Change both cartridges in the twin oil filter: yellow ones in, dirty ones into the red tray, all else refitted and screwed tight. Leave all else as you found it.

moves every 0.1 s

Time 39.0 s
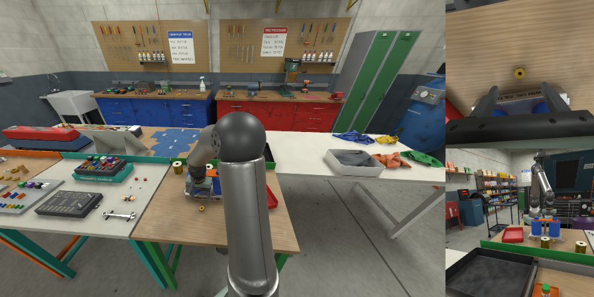C533 R473649369500600500403500524074e507533307

R503454510500539500500
R503455514500539500500
R504458519500539500500
R506462526500539500500
R508470532500539500500e501505513
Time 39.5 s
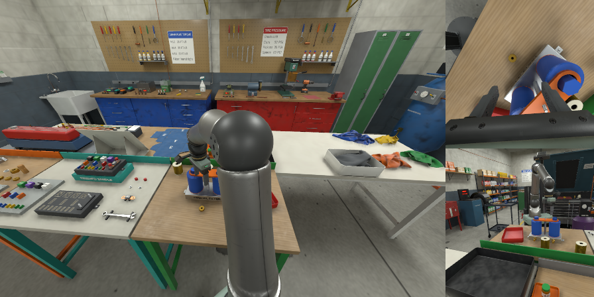C533 R475625378500600500445500584074e507531301

R508484536500537500500
R508499536500534500500
R506514529500531500500
R504524520500526500500
R502525510500515500500
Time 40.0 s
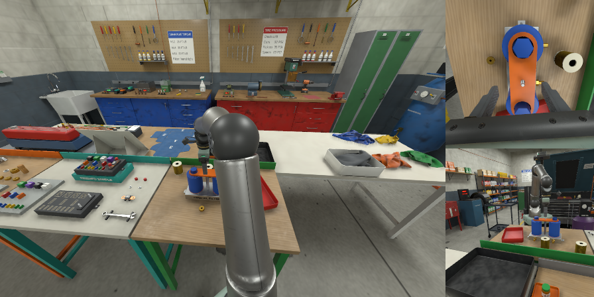C533 R479624394500600499500501600074e504536314

R501522503
R500516499
R500511499501499500460
R500505500501499500460
R500501500500500500460
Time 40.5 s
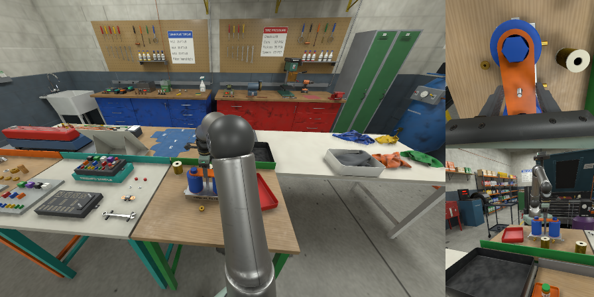C533 R479634395500600500508500600053e503538316

R500500500500500500490
R500500500500500500490
R500500500500500500490
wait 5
R500498500
R500493500
R500481500
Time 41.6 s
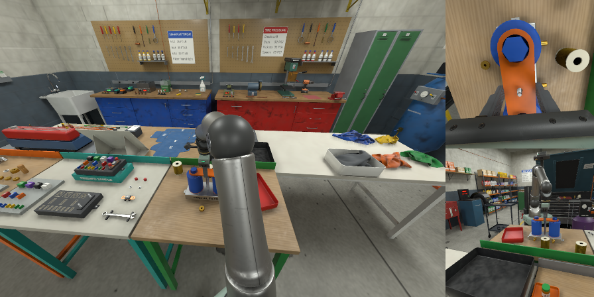C533 R479632395500600500508500600053e503538316

R500471499
R499473491
R498483481
R497495468
R497504458
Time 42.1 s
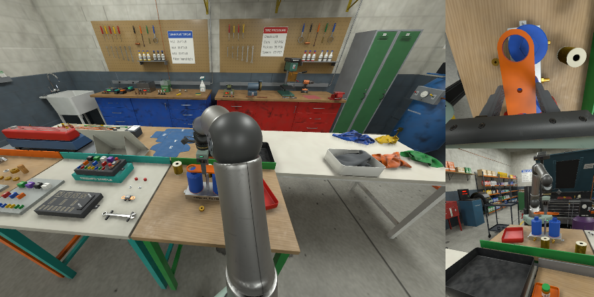C533 R478622389500600500508500600053e505533306

R497511454
R496517455
R496523458
R497527460
R497530463
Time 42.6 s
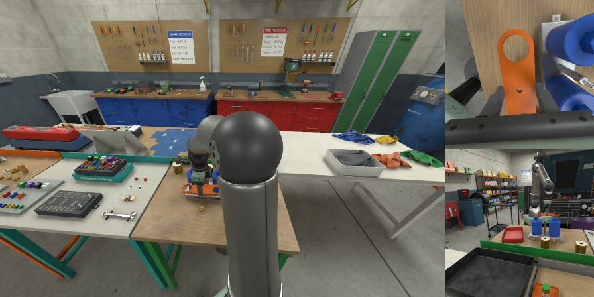C533 R476633363500600500508500600053e507528292

R497533466
R498537471
R498541475
R498544480
R499544485
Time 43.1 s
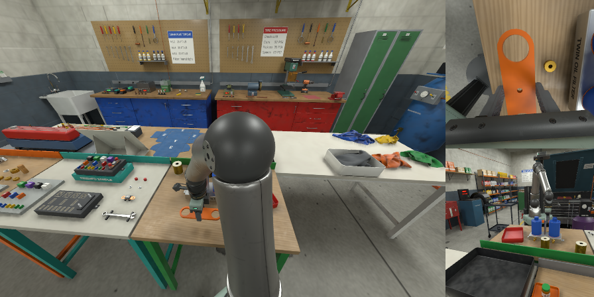C533 R475655348500600500508500600053e504529295

R499539491
R500532496
R500522499e494508520
R500515500
R500511500
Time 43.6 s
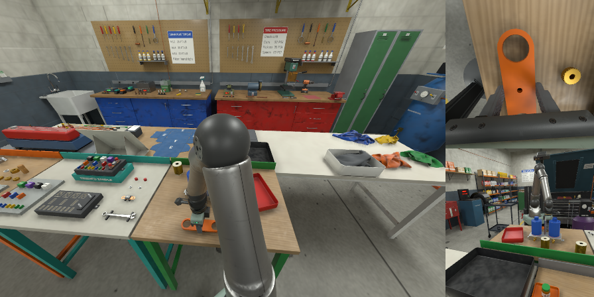C533 R475671345500600500508500600053e499534307

R500508500
R500504500
hold
hold
R500501500500500500521
hold
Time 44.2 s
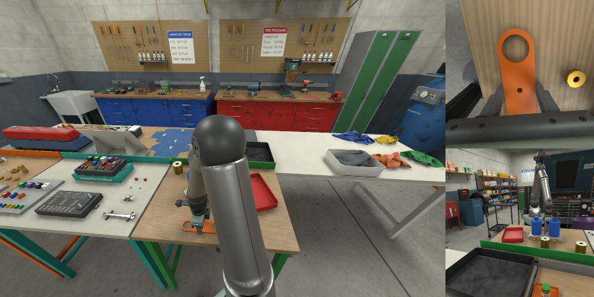C533 R475673345500600500508500600061e498535309

hold
hold
R500496500
R500490500
R499479505500509500476
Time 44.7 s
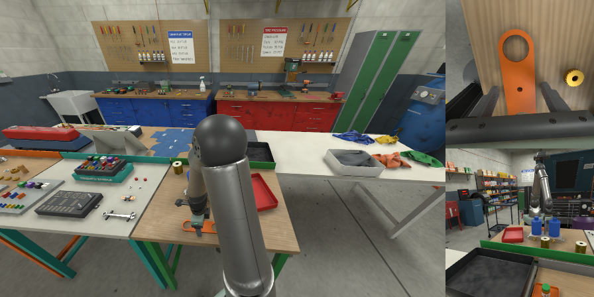C533 R475671345500600500508500600074e499534307

R497468515500524500500
R494461523500536500500
R492459529500541500500
R491460533500542500500
R491461536500542500500
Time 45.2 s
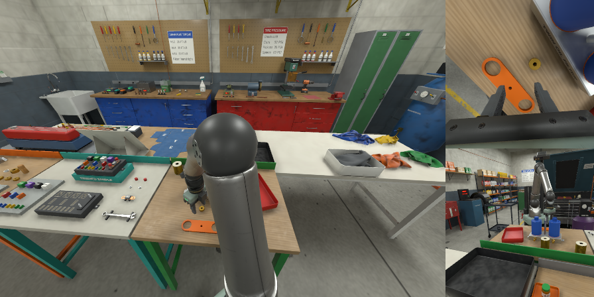C533 R472653357500600500560500580050e500531299

R493468531500536500500e490502500
R495480521500525500500e479504496
R496487515500517500500e470505493
R496488514500515500500e467507492
R497488514500514500500e466509492
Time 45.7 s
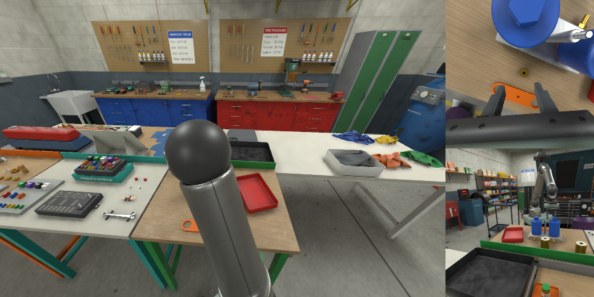C533 R468639370500600499594501535050e488533296

R497488514500514499500e464512493
R497486518500517499500e455518495
R496482523500521500500e442529497
R494479526501523500500e433544502
R492477531501517499500e445546513
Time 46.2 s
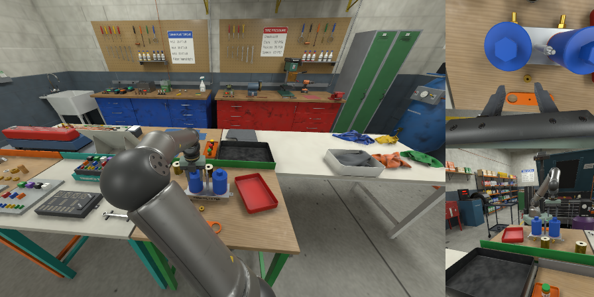C533 R466629381500600499600500501050e461547294

R490477538e470537527
R494487536500502500500e488526532
R497501527e495519526
R498513515
R500521506
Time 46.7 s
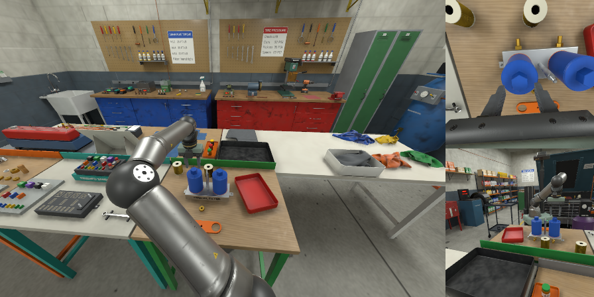C533 R462626396500600500600500494050e451561307

R501520501
R501514500500500500460
R500508500500500500460
R500504500500500500465
hold
R500503500
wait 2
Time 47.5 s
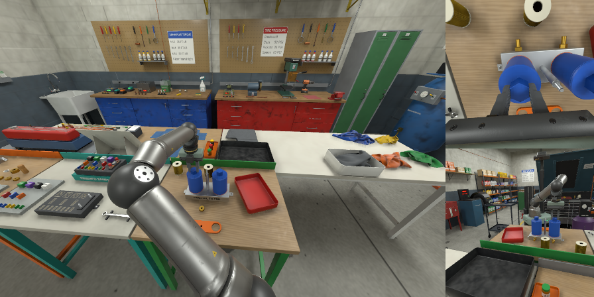C533 R462632397500600500600500494031e450562308

R500503500500487500500
R500503500500473500500
R500503500500458500500
R500503500500446500500e513487501
R500503500500441500500
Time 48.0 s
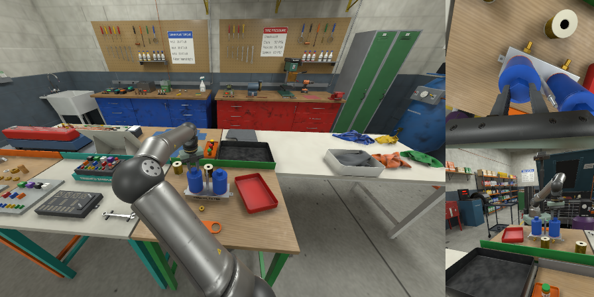C533 R462632397500600500587500550031e455558308

R500503500500441500500
R500503500500441500500
R500503500500441500500
R500503501500441500500e516490504
R500503501499440500500
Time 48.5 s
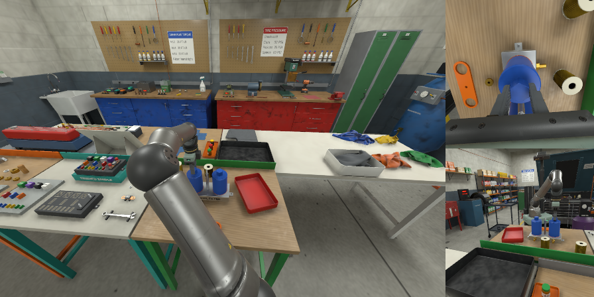C533 R462631397500600500505500600031e464550309

R500503501499441500500
R500503500499441500500
R500503501499441500500
R500503501499441500500e514494505
R500502501499441500500
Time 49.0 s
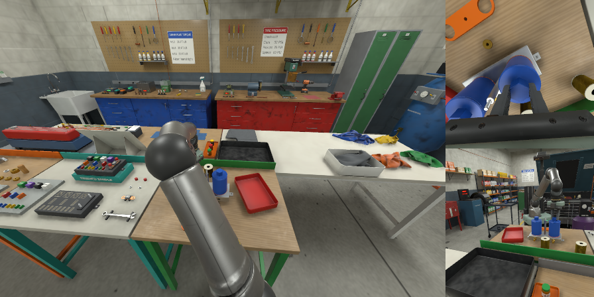C533 R462631397500600500408500539031e474545311

R500502501499441500500
R500502501500441500500
R500502501500441500500
R500502501500440500500
R500502501500440500500e511498505
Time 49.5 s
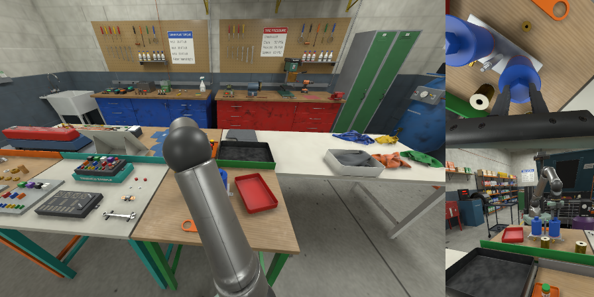C533 R462631397500600500425500434031e482543314

R500502501500441500500
R500502501500441500500
R500502501500441500500
R500502501500441500500
R500502501500440500500
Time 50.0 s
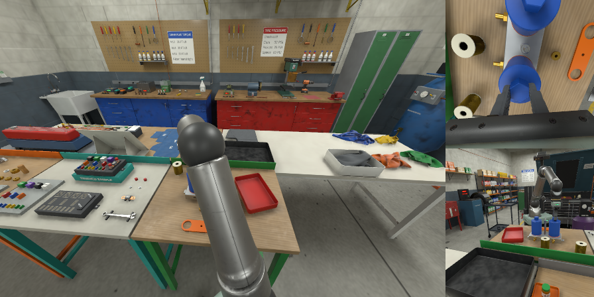C533 R462631397500600500525500403031e489541316

R500502501500441500500
R500502500500441500500e508500504
R500502500500441500500
R500502500500441500500
R500502501500442500500
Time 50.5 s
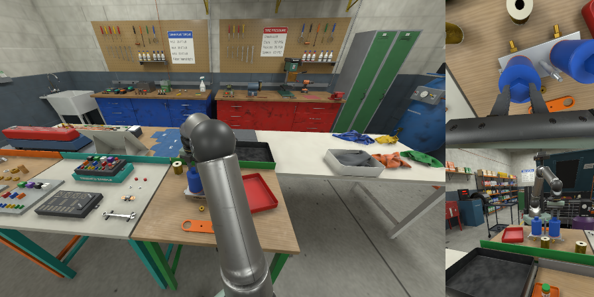C533 R462631397500600500595500469031e495541319

R500502501500453500500
R500502500500466500500e511501505
R500502500500481500500
hold
hold
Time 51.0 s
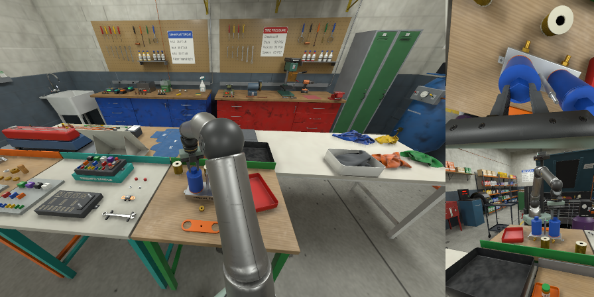C533 R462631397500600500595500532031e499541320

R500502500500500500517
hold
hold
hold
R500500501500502500500
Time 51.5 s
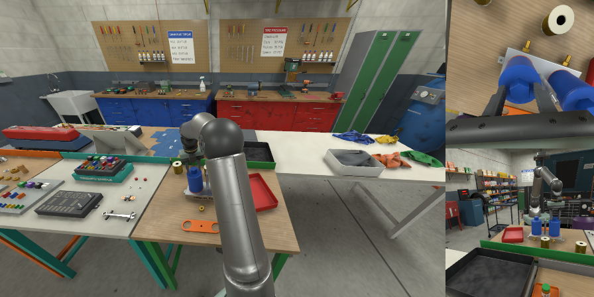C533 R462631397500600500595500532048e499541320

R500500501500512500500
R500500500500525500500
R500500500500541500500
R500500500500553500500
R500500500500558500500
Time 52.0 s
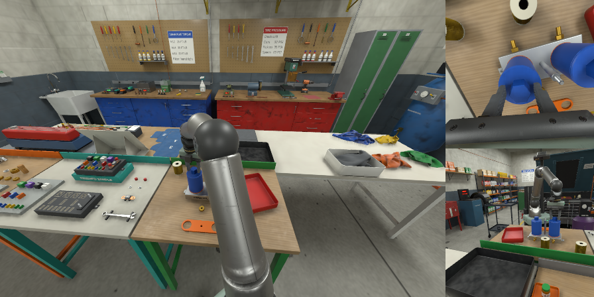C533 R462631397500600500597500474048e496541319

R500500500500559499500
R500500500500559499500
R500500500500559500500
R501500500500559500500
R500500500500558500500
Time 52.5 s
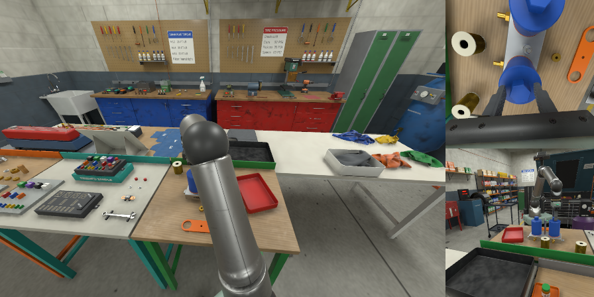C533 R462631397500600500507500400048e490541317

R499500500500558500500
R500500500500559500500
R501501500500559500500e485503495
R500501500500559500500
R499500500500559500500
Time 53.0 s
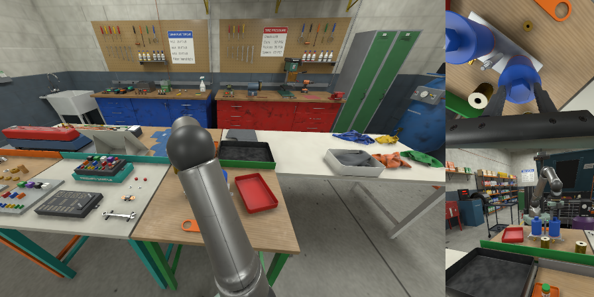C533 R462631397500600500414500450048e483542314

R500500500499559500500
R500500499499559500500
R500500500500559500500
R500500500500558500500
R500500500500559500500e482507495
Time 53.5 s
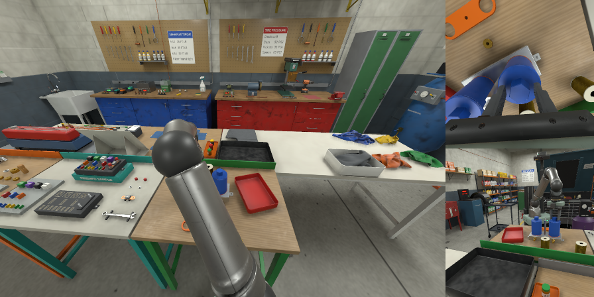C533 R462631397500600500417500556048e476544312

R500501500500559500500
R500501500500559500500
R501500500500559500500
R500500500500558500500
R500500500500559500500
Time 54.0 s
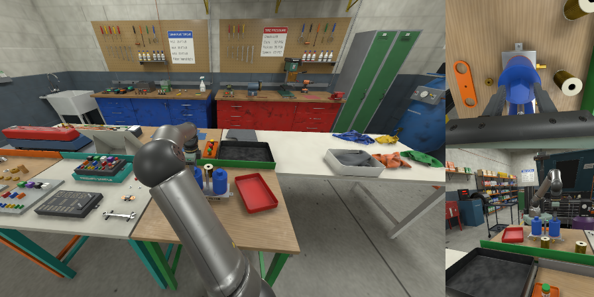C533 R462631397500600500515500599048e467549310

R500500500500559500500e480512497
R500500500500558500500
R499501500500557500500
R500501500500547500500
R500500500500533500460
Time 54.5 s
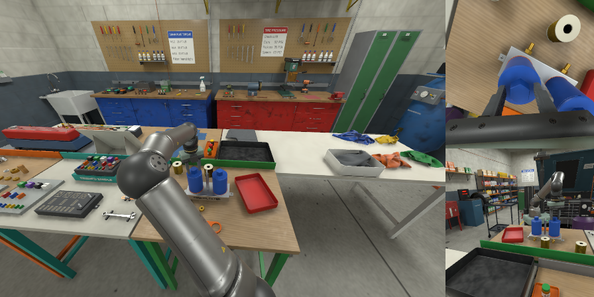C533 R462632397500600500588500547048e458555308

R500500500500517500460
R500500500500506500461
hold
R500500500500497500500
R500500500500487500500
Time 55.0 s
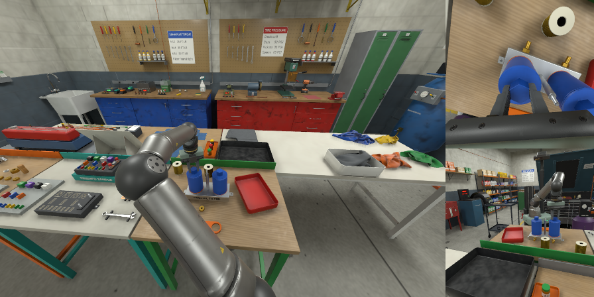C533 R462632397500600500593500536031e457556308

R500500500500474500500
R500500500500459500500e510492502
R500500500500447500500
R500500500500442500500
R500500500500442500500
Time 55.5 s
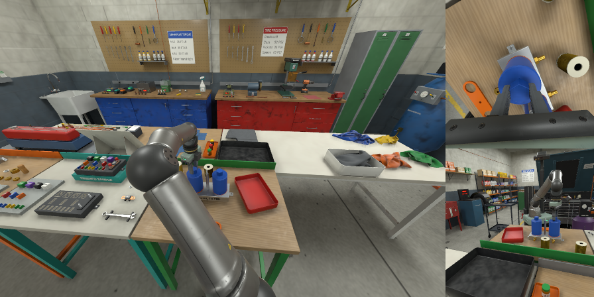C533 R462632397500600500541500591031e463551309

R501500500500441500500
R501500500500441500500
R501500500500442500500
R500500501500442500500e514494504
R500500501500441500500
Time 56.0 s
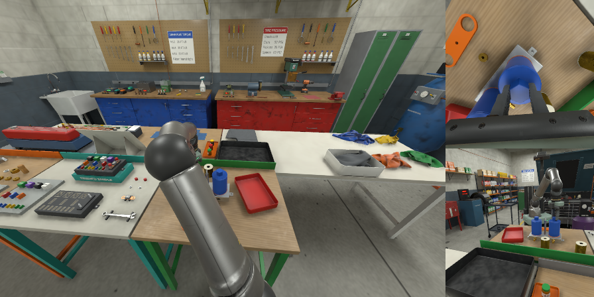C533 R462631397500600500427500569031e473546311

R500500501500441500500
R500500501500441500500
R500500501500441500500
R500500501500442500500
R500500501500442500500
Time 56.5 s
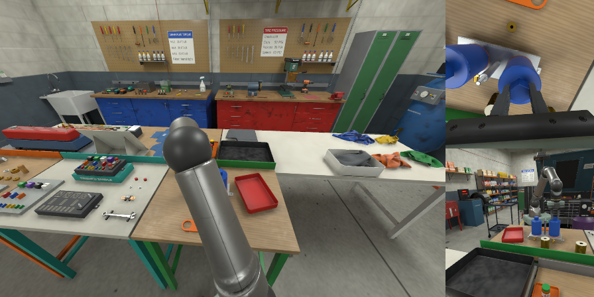C533 R462631397500600500407500464031e482543313

R500500501500441500500e509498504
R500500501500441500500
R500500501500441500500
R500500501500442500500
R499500501500441500500
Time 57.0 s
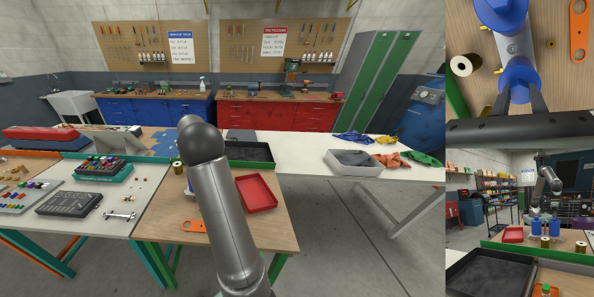C533 R462631397500600500492500400031e488541316

R499499501500441500500
R499499500500442500500
R500499500500441500500
R500499500500441500500
R500499500500441500500
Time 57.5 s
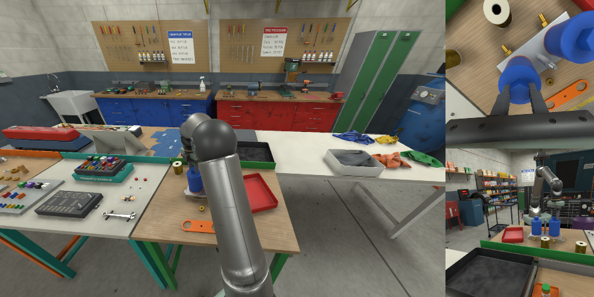C533 R462631397500600500586500449031e495541318

R500499500500441500500e508500503
R500499500500443500500
R500499500500453500500
R500499500500467500500
R500499500500482500500
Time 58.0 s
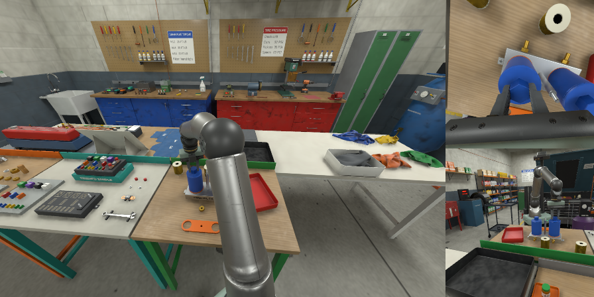C533 R462631397500600500595500531031e499541320

hold
hold
R500500500500500500517
hold
hold
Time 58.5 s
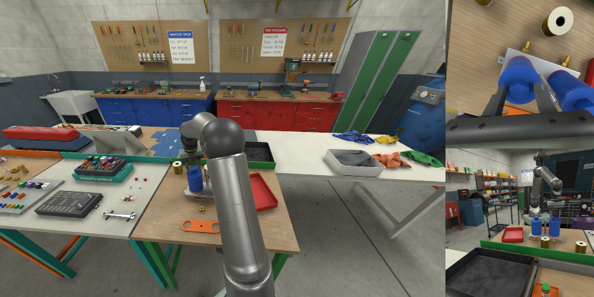C533 R462631397500600500594500533048e499541321

hold
R500500500500502500500
R500500500500513500500
R500500500500526500500
R500500500500541500500
R500500500500553500500
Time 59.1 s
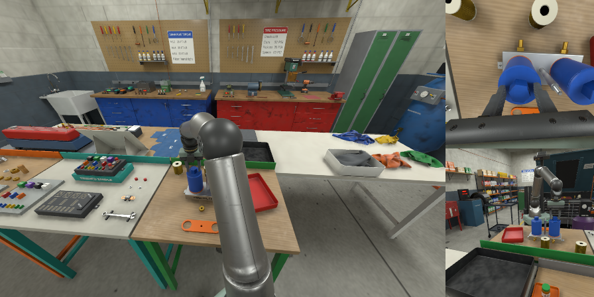C533 R462631397500600500600500495048e498541320

R500500500500558500500
R500500500500559500500
R500500500500559500500
R500500500500559500500
R500500500500559500500e486501494
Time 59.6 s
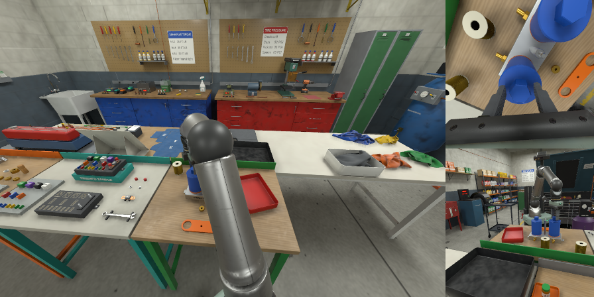C533 R462631397500600500540500408048e492541317

R500500500500559500500
R499500499500558500500
R500500500500558500500
R500500500499559500500
R500500500499559500500
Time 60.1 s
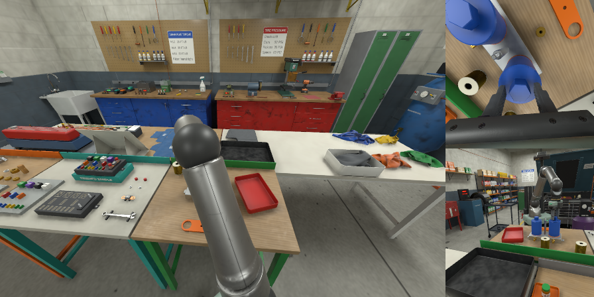C533 R462631397500600500444500417048e485542315

R500501500500559500500
R500501500500559500500e484504495
R500500500500559500500
R500500500500558500500
R501500500500558500500
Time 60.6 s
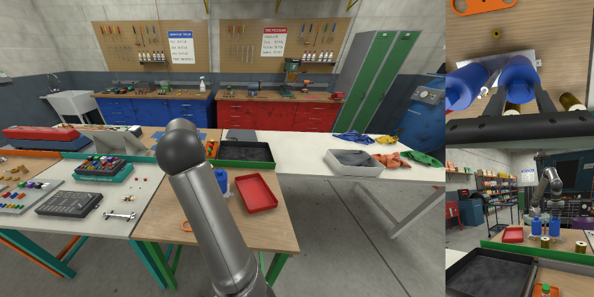C533 R462631397500600500401500515048e478544312

R500500500500559500500
R499500500500559500500
R500500500500559500500
R500500500500559500500e481510496
R500501500500559500500
